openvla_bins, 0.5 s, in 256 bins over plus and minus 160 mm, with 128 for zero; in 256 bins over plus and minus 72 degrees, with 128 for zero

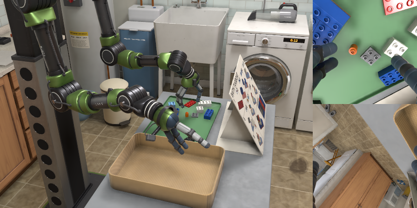R 109 126 1031, 71 70 13, -36 19 91, 126, tips 0 -75 146, 12 74 147, -12 74 147. L 160 -11 1647, 2 87 49, 89 -24 38, 74, tips 0 46 145, 12 -45 146, -12 -45 146. Base. Camera 1676, -3 -87 -49

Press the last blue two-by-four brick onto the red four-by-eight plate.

128 128 128 128 128 128 255 128 128 128 128 128 128 128 128 128 182 141 120 126 82 101 151 128 128 128 128 128 128 128 128 128 128 128 128
